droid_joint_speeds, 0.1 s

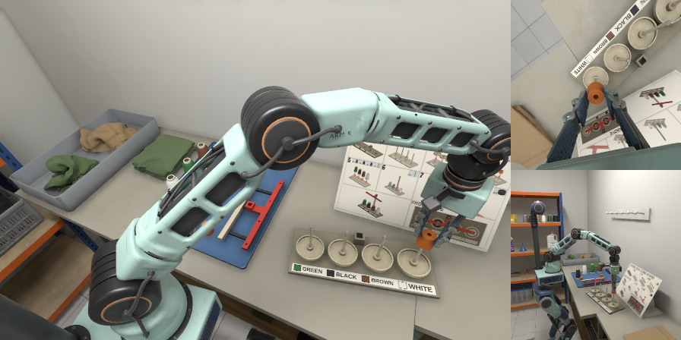R joints 52 48 -14 64 11 69 -39, 353 -538 170, 0 0 -100, 44 90 0, 31. Torso joints 352. Base. Camera -94 -318 757, 67 29 -68, 29 -95 -11

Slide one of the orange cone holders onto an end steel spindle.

[0.00, 0.05, 0.01, 0.05, 0.01, -0.09, -0.01, 0.81, 0.000, 0.000, 0.000, 0.00]
